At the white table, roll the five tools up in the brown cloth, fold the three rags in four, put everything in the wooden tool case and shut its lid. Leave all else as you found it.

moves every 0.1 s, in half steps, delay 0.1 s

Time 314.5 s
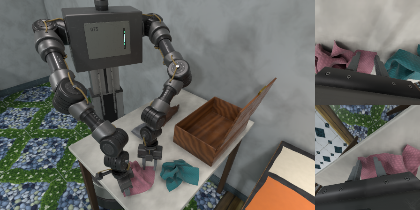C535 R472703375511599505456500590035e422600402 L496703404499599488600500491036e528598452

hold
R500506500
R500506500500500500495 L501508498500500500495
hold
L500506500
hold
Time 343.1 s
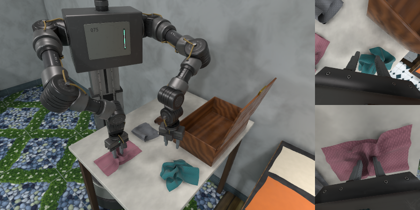C535 R456703424500600500431500427027e417594397 L523678420509599509593495464045e544575455

hold
R497504500
R497504500500500500495
hold
R500506500
hold
R500504500502500501494
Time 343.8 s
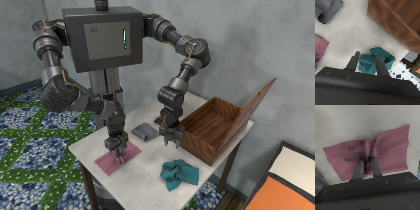C535 R456703424500600500431500427022e417594397 L523678420509599509593495464045e544575455

hold
R498506499
hold
R498504499500500500495
hold
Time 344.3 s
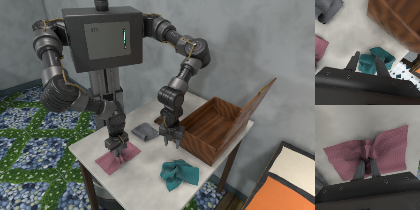C535 R456703424500600500431500427017e417594397 L523678420509599509593495464045e544575455

hold
R499506502
R499506502499500502493
R499504502499500502493
R498504499500500500500
R498506499
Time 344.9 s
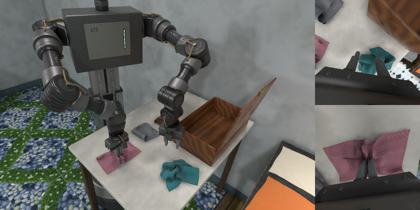C535 R456703424499600500431499427006e417594397 L523678420509599509593495464045e544575455

hold
hold
R498504499
hold
hold
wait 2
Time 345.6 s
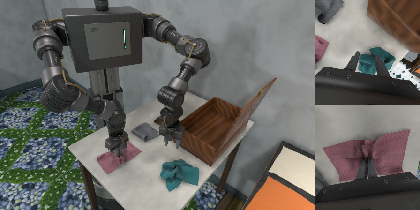C535 R456703424500600500431500427006e417594397 L523678420509599509593495464045e544575455

hold
R498506499
hold
hold
hold
R498504499
hold
hold
hold
hold
hold
R498506499
hold
hold
R498504499
hold
hold
hold
hold
R498506499
hold
hold
R498504499
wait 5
R498506499
hold
hold
R498504499
hold
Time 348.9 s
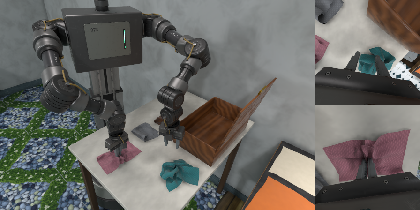C535 R456703424500600500431500427006e417594397 L523678420509599509593495464045e544575455

hold
hold
hold
hold
R498506499
hold
hold
R498504499
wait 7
R500500500
hold
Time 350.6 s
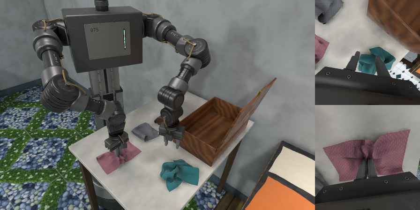C535 R456703424500600500431500427006e417594397 L523678420509599509593495464045e544575455

hold
R500502500500500500495
R500500500
hold
hold
hold
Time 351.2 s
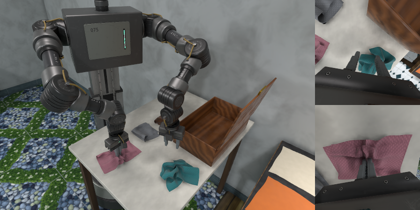C535 R456703424500600500431500427003e417594397 L523678420509599509593495464045e544575455

R500500500500500500511
R500502500
R499506502
R499506502
R497506500500500500507
hold
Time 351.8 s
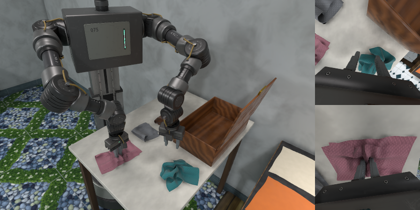C535 R456703424500600500431500427019e417594397 L523678420509599509593495464045e544575455

R497506500500500500508
hold
R500506500500500500507
hold
R500506500500500500508
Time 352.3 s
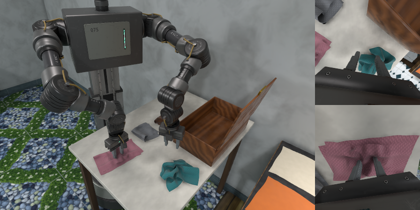C535 R456703424500600500431500427034e417595397 L523678420509599509593495464045e544575455

hold
R498506499500500500508
hold
R498506499500500500506
hold
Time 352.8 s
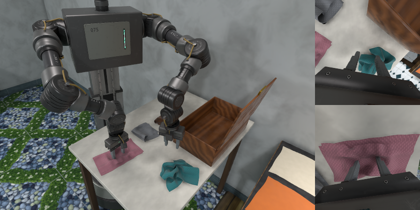C535 R456703424500600500431500427053e417595397 L523678420509599509593495464045e544575455

hold
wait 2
R495504496
R492504494
R487504487
R480504480
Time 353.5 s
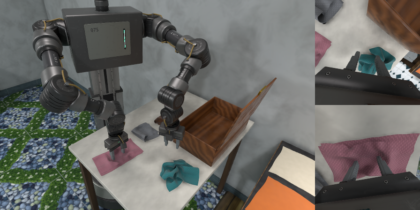C535 R455703424500600500431500427053e416594396 L523678420509599509593495464045e544575455

R475504476
R475504476 L498500499
R475504476
R475504476
R474504475e467508490
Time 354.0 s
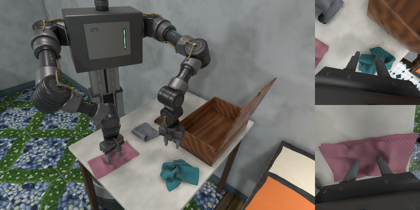C535 R450703418500600500431500427053e410593393 L523678420509599509593495464045e544575455

R475504476e460512490
R479504479e468512493
R483504482
R487504487
hold
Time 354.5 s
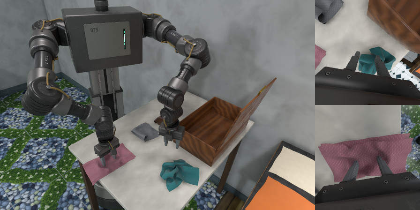C535 R445703414500600500431500427054e404594392 L523678420509599509593495464045e544575455

R497496498
R498482499499500502503
R495466496501500498500
R493456492506500495506
R488454489510502490500
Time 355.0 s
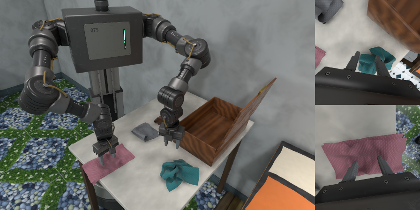C535 R445699413501600500431501427060e402592390 L523679420509599509593495464045e544575455

R487458487511502488500
R488470489509500492500
hold
hold
hold
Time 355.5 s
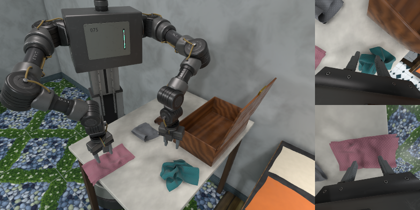C535 R442691411507600507431510428060e392586387 L523678420509599509593495464045e544575455

R500500500
R497498498501502498505
R488494489508502493500
R480488480513500487510
R471484473518500483500
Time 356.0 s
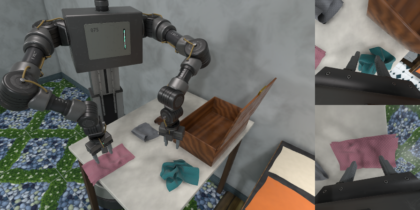C535 R441691410510599510431514429070e389586386 L523679420509599509593495464045e544575455

R467480470520500480505
R464480468523502480500
R465482466523502480505
R465486466521502479500
R467492467523500477503
